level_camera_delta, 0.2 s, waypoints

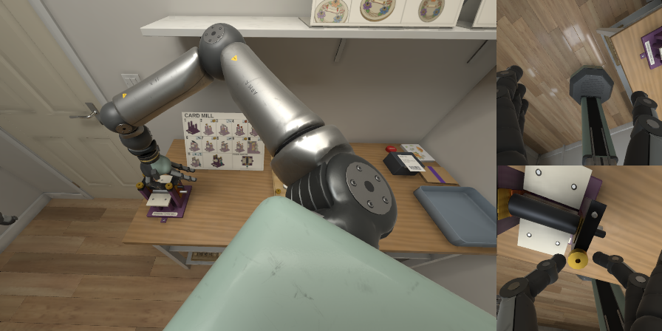R -306 525 372, 3 100 1, 92 -3 38, 32, tips 0 -26 145, 23 100 131, 0 24 147, -23 97 134. L -548 331 84, 0 100 0, 59 0 81, 126, tips 0 76 145, 23 -74 147, 0 -74 147, -23 -74 147. Base. Head -54 48. Camera 704, 0 75 67, 100 0 0

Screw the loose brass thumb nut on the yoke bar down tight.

R500500500500446501501t500500500i500503497m500500500r500504496 L500500500 B500500500
